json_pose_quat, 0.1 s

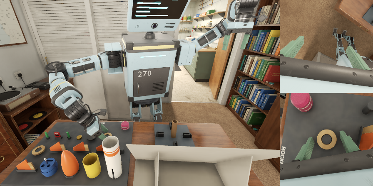R 390 -339 32, -5 49 -87, 99 14 2, 68. L 316 392 421, 0 0 -100, 0 -100 0, 110. Base. Camera 910 -275 521, -87 20 -45, 23 97 -2
{"right": {"position": [0.390, -0.339, 0.032], "rotation": [0.189, -0.634, -0.730, -0.175], "gripper": 0.068}, "left": {"position": [0.316, 0.392, 0.421], "rotation": [0.000, -1.000, 0.000, 0.000], "gripper": 0.110}, "base": [0.000, 0.000, 0.000]}

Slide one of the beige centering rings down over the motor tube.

{"right": {"gripper": 0.040}}
